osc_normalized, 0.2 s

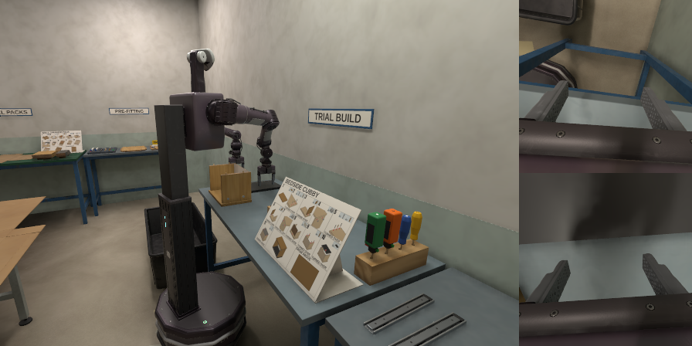R 522 17 60, -1 -1 -100, 97 -24 -1, 90. L 516 355 71, 0 1 -100, 98 -19 0, 90. Base. Camera -589 -1260 556, 62 75 -24, 77 -64 0

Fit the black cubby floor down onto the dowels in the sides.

[0.008, 0.042, -0.036, 0.001, -0.004, -0.010, -0.64, 0.128, -0.265, -0.034, 0.002, -0.002, -0.038, -0.63, 0.000, 0.000, 0.000]
